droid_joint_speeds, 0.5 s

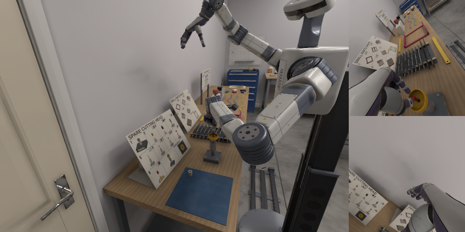R joints 121 12 -77 74 -99 100 -119, 564 3 648, 0 0 -100, 100 0 0, 96, tips 15 -12 123, 21 106 124, 4 106 125, -13 107 122, -28 104 102. L joints 47 48 -63 119 72 -57 -14, 427 76 197, 1 -5 -100, -26 96 -5, 1, tips 15 -36 125, 15 -60 126, 6 -43 74, -10 -40 66, -21 -39 59. Torso joints 901. Camera 293 946 630, 37 -85 -37, -93 -37 -5

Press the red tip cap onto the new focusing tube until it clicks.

[0.00, 0.00, 0.00, 0.00, 0.00, 0.00, 0.00, 0.00, 0.000, 0.000, 0.000, 0.000, 0.000, 0.000, 0.000, 0.000, 0.000, 0.000, 0.000, 0.000, 0.000, 0.000, 0.000, -0.01, 0.00, 0.00, -0.01, -0.01, 0.01, -0.01, 1.00, 0.000, -0.002, 0.000, 0.002, 0.002, 0.000, 0.000, 0.000, 0.000, 0.000, 0.000, 0.000, 0.000, 0.000, 0.000, 0.000]
